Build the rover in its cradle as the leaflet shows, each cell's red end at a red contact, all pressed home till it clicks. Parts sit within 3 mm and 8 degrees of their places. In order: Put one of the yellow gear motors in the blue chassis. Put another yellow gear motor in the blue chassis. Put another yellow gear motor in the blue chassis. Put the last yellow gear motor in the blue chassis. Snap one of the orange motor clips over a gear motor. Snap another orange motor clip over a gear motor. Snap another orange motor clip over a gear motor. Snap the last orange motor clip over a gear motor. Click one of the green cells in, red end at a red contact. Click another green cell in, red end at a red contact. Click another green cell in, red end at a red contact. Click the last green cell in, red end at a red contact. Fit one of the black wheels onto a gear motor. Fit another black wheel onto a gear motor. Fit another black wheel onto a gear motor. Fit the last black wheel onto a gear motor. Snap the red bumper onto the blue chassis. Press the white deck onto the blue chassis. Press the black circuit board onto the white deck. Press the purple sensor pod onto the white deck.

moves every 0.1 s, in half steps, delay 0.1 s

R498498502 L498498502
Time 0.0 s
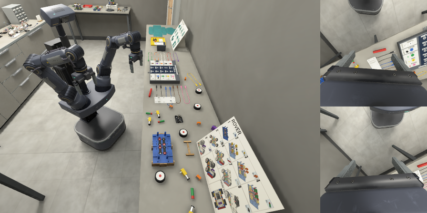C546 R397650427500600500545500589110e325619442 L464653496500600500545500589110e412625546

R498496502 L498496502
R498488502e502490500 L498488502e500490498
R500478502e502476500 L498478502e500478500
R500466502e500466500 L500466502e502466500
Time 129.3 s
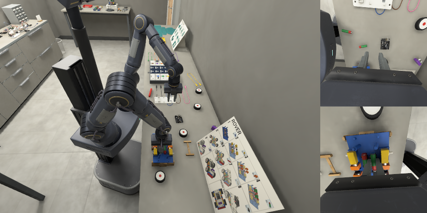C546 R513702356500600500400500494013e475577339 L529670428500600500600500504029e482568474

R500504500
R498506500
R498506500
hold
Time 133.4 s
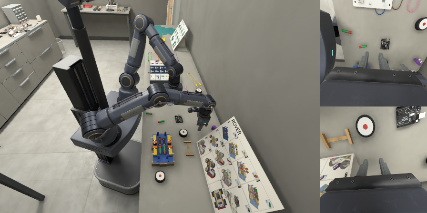C546 R576699396500600500502500600034e504614377 L529670428500600500600500504029e482568474

B480486520
B469479530
B460473538
B454468545
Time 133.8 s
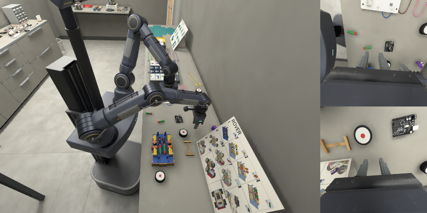C546 R568699401500600500496500600034e497613378 L519670430500600500600500509029e469568474

B450464550
B447462552
B448463550
B452466547
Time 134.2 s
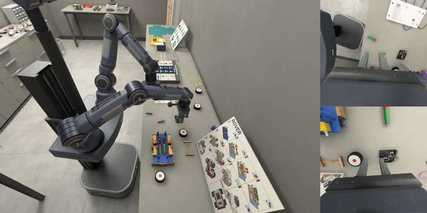C546 R543699412500600500482500598034e476614379 L490670434500600500597500523029e435568470

B457469543
B463475536
B473482527
B482488518
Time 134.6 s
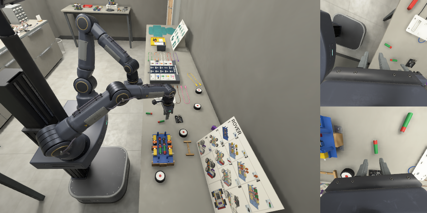C546 R520699418500600500470500595034e458614377 L465670433500600500593500536029e406569462

hold
hold
hold
hold
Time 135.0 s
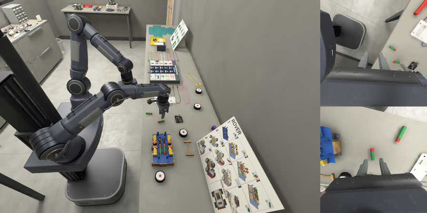C546 R514699419500600500467500594034e454614377 L459670433500600500592500539029e399569460

hold
R494510494
R494528492500502500500
R495550490
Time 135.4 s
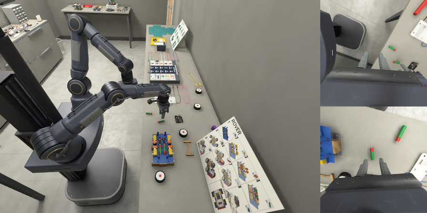C546 R514699419500600500467500594034e454614377 L459670433500600500592500539029e399568460

R494560492502502500500
R494554492500502500500
R496534496
R498516498
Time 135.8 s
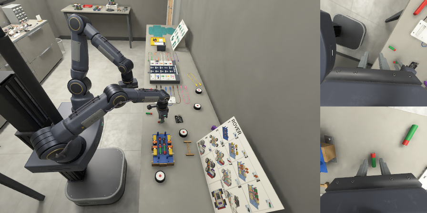C546 R513710418500600500468500595034e455618377 L459670433500600500592500538029e399568460

hold
hold
R498498498502500500466
hold
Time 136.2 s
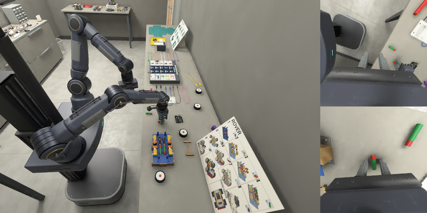C546 R513714417500600499469501595034e456620378 L459670433500600500592500539029e399568460

hold
hold
hold
hold
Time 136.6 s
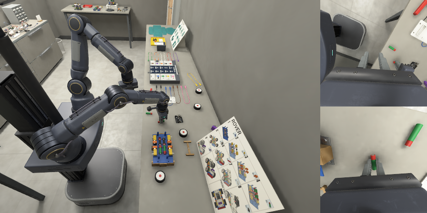C546 R513714417500600500469500595013e456620377 L459670433500600500592500539029e399568460

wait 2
R498488498
R498474498
R498448496500494498500
R499430490500484500500
R500426468500466500500
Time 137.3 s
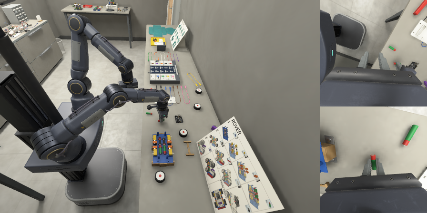C546 R513708417500600500467500594013e455616376 L459670433500600500592500539029e399568460

R503434446500450500500
R504448426500442500500
R505462418498440500500
R507466412498438500500
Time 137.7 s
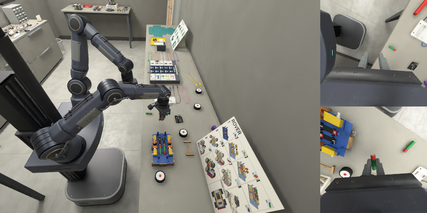C546 R514695408500600500439500579013e454604367 L459670433500600500592500538029e399568460

R505468416500440502500
R505468414500440502500
R505470414500442500500
R505472412500440500500
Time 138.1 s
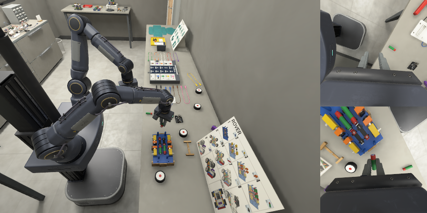C546 R516688389500600500410500544013e455595353 L459670433500600500592500539029e399568460

R505480416500442500500
R504510436500450500500
R502538458500462500500
R501544478498478500500
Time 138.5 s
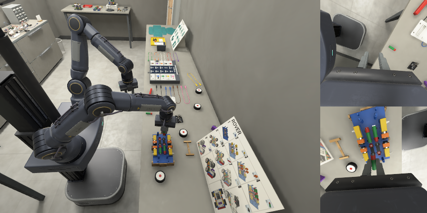C546 R517685373500600501400500504013e455591340 L459670433500600500592500539029e399568460

R500530494
R498514500
hold
hold
